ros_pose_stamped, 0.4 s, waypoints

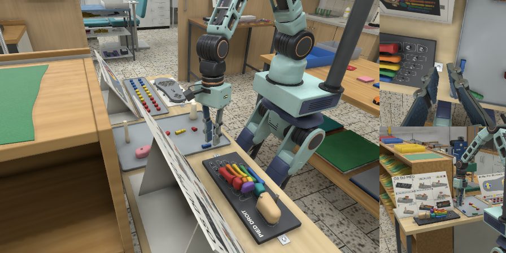R 437 154 936, -4 10 -99, 39 -92 -10, 20. Base. Camera 764 697 1389, -34 -76 -55, -92 39 3
pose: {position: {x: 0.4372, y: 0.1542, z: 0.9359}, orientation: {x: -0.979, y: -0.198, z: 0.008, w: 0.051}}
gripper: {position: 0.0200}
base: {forward: 0.0000, left: 0.0000, turn_left: 0.000}

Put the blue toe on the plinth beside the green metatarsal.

pose: {position: {x: 0.4302, y: 0.1076, z: 0.9123}, orientation: {x: -0.998, y: -0.002, z: 0.000, w: 0.068}}
base: {forward: 0.0001, left: 0.0001, turn_left: 0.000}
